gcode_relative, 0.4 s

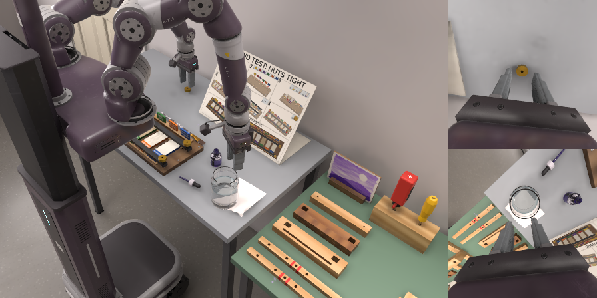R 242 -410 999, 0 0 -100, 43 90 0, 37. L 552 151 868, 0 0 -100, -1 100 0, 43. Base. Camera -405 -969 1828, 54 50 -68, 70 -72 2

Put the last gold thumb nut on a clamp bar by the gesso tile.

T2 G91 G1 X0.3 Y-0.2 Z-27.7 A-0.3 B-0.1 C1.1 S42.9
